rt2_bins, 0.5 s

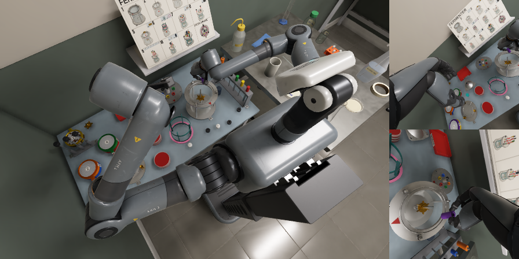R 553 -60 258, 2 -42 -91, 82 53 -23, 2, tips 16 34 123, 25 61 125, 6 45 64, -13 42 57. L 332 300 606, 0 0 -100, -100 0 0, 59, tips 17 -9 124, 27 -84 125, 6 -85 125, -16 -86 121. Base. Camera 9 293 1043, 35 -19 -92, -51 -86 -2

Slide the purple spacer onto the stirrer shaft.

0 125 136 122 128 128 126 255 128 128 128 128 128 128 128 128 128 128 128 128 128 128 128 128 128 128 96 128 128 128 128 128 128 128 128 128 128 128 128 128 128 128
